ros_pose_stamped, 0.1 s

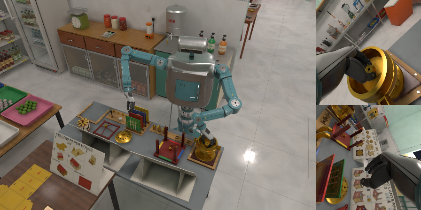R 432 -394 247, 38 -13 -92, 68 71 18, 28, tips 15 25 124, 20 68 125, 4 68 125. L 507 226 129, 1 1 -100, -24 -97 -1, 24, tips 16 -28 124, 21 -66 125, 4 -68 125. Base. Camera 1635 196 1404, -73 -22 -64, -28 96 -1
right_pose: {position: {x: 0.4319, y: -0.3941, z: 0.2473}, orientation: {x: 0.378, y: 0.903, z: 0.015, w: 0.204}}
right_gripper: {position: 0.0277}
right_thumb: {thumb_x: 0.0149, thumb_y: 0.0253, thumb_z: 0.1240}
right_index: {index_x: 0.0205, index_y: 0.0679, index_z: 0.1249}
right_middle: {middle_x: 0.0038, middle_y: 0.0680, middle_z: 0.1254}
left_pose: {position: {x: 0.5071, y: 0.2262, z: 0.1285}, orientation: {x: -0.992, y: 0.123, z: -0.003, w: 0.003}}
left_gripper: {position: 0.0240}
left_thumb: {thumb_x: 0.0156, thumb_y: -0.0281, thumb_z: 0.1237}
left_index: {index_x: 0.0211, index_y: -0.0664, index_z: 0.1249}
left_middle: {middle_x: 0.0042, middle_y: -0.0677, middle_z: 0.1246}
base: {forward: 0.0000, left: 0.0000, turn_left: 0.000}

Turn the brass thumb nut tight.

right_pose: {position: {x: 0.4317, y: -0.3939, z: 0.2475}, orientation: {x: 0.378, y: 0.903, z: 0.015, w: 0.204}}
right_gripper: {position: 0.0280}
right_thumb: {thumb_x: 0.0149, thumb_y: 0.0254, thumb_z: 0.1240}
left_pose: {position: {x: 0.5061, y: 0.2264, z: 0.1295}, orientation: {x: -0.960, y: 0.281, z: -0.002, w: 0.002}}
left_gripper: {position: 0.0087}
left_thumb: {thumb_x: 0.0166, thumb_y: -0.0426, thumb_z: 0.1202}
left_index: {index_x: 0.0207, index_y: -0.0560, index_z: 0.1225}
left_middle: {middle_x: 0.0042, middle_y: -0.0622, middle_z: 0.1235}
base: {forward: 0.0000, left: -0.0002, turn_left: 0.000}
